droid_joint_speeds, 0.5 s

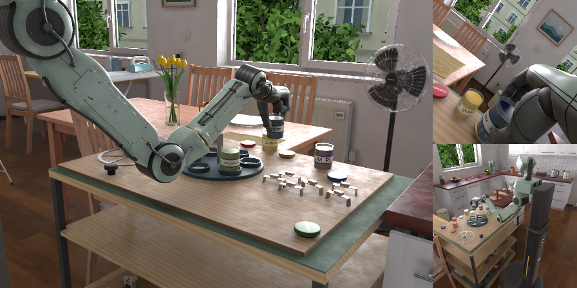R joints 8 35 92 17 -67 -16, 835 -30 152, 42 6 -91, 89 15 42, 54, tips 20 18 149, 30 91 150, 7 93 150, -13 51 67. Torso joints 591. Base. Camera -305 -811 457, 71 65 -27, 67 -74 1

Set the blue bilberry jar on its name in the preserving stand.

[-0.13, -0.27, 0.32, 0.19, -0.10, -0.16, 0.65, 0.000, 0.000, 0.000, 0.000, 0.000, 0.000, 0.000, 0.000, 0.000, 0.000, 0.000, 0.000, 0.000, 0.000, 0.000, 0.000]
